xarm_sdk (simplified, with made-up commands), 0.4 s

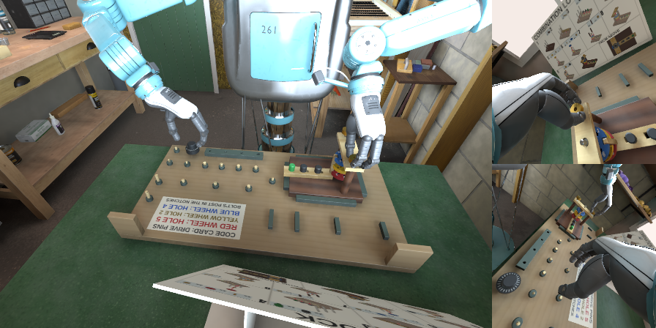R 436 -222 940, 0 0 -100, 18 98 0, 52, tips 15 13 124, 24 80 125, 7 80 125. L 483 175 948, 0 0 -100, -96 -29 0, 17, tips 17 -31 123, 23 -62 124, 6 -64 124. Base. Camera 925 5 1306, -74 -12 -66, -14 99 -3
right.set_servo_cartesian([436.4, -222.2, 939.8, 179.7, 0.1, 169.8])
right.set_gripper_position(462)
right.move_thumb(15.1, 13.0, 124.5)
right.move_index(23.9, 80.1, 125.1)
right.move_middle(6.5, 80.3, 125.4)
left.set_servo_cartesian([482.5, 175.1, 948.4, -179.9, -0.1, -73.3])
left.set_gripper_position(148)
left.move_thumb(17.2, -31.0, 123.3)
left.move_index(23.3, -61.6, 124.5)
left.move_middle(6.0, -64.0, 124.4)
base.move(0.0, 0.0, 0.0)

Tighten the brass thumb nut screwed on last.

right.set_servo_cartesian([436.5, -222.4, 939.7, 179.8, 0.1, 169.8])
right.set_gripper_position(463)
right.move_thumb(15.3, 12.1, 124.4)
right.move_index(23.9, 80.3, 125.1)
left.set_servo_cartesian([482.6, 176.7, 948.4, -180.0, 0.1, -119.7])
left.set_gripper_position(12)
left.move_thumb(17.2, -57.1, 112.9)
left.move_index(21.4, -48.5, 120.0)
left.move_middle(5.6, -51.4, 118.9)
base.move(-0.1, -0.2, 0.0)
